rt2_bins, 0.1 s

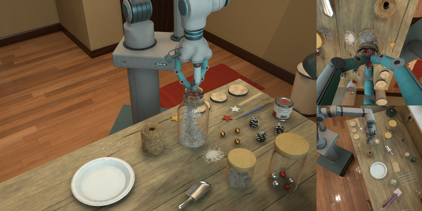R 545 327 259, -1 1 -100, -94 -35 1, 11, tips 0 -16 178, 13 7 179, -13 8 177. Camera 1519 426 889, -79 -18 -59, -20 98 -4

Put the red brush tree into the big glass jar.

0 128 128 127 129 129 128 255 128 128 128 128 128 128 128 129 129
